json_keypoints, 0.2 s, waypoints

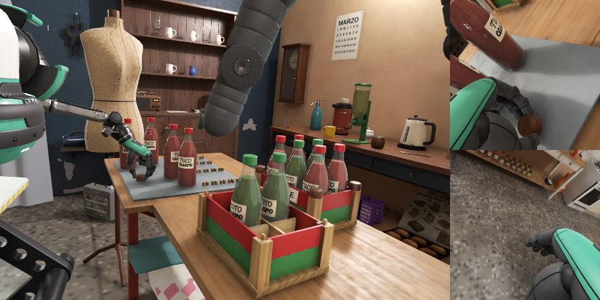R 355 -423 359, 0 1 -100, 94 -35 -1, 96, tips 15 -12 123, 21 106 124, 4 106 125, -13 107 122, -28 104 102. L 303 558 35, 0 0 -100, -95 32 0, 25, tips 15 -28 124, 23 -67 125, 6 -68 125, -10 -40 61, -21 -40 55. Base. Camera 262 -520 368, 31 93 -21, 95 -31 6
{"right": {"points": [355.1, -424.0, 479.2, 300.2, -402.6, 359.7, 408.8, -443.4, 358.8], "thumb": [15.0, -12.0, 123.1], "index": [21.1, 105.7, 124.2], "middle": [4.0, 106.2, 125.3], "ring": [-12.5, 106.7, 121.6], "little": [-28.2, 104.4, 102.2]}, "left": {"points": [302.7, 557.8, 154.8, 281.4, 564.7, 34.8, 323.9, 550.5, 34.8], "thumb": [15.4, -28.0, 123.8], "index": [23.3, -67.4, 124.9], "middle": [5.5, -68.4, 124.8], "ring": [-9.7, -40.1, 60.9], "little": [-20.5, -39.7, 54.9]}, "base": [0.0, 0.0, 0.000]}

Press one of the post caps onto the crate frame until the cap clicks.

{"right": {"points": [355.0, -424.3, 479.2, 300.1, -402.8, 359.7, 408.7, -443.6, 358.8], "thumb": [14.9, -11.9, 123.1], "index": [21.1, 105.6, 124.3], "middle": [3.9, 106.2, 125.3], "ring": [-12.6, 106.7, 121.6]}, "left": {"points": [306.3, 546.6, 187.2, 292.1, 551.1, 67.2, 320.2, 541.6, 67.3], "thumb": [16.4, -45.5, 118.8], "index": [22.3, -57.1, 122.3], "middle": [5.5, -58.0, 121.3], "ring": [-9.7, -40.7, 58.2], "little": [-20.3, -39.7, 53.7]}, "base": [0.0, -0.1, 0.000]}
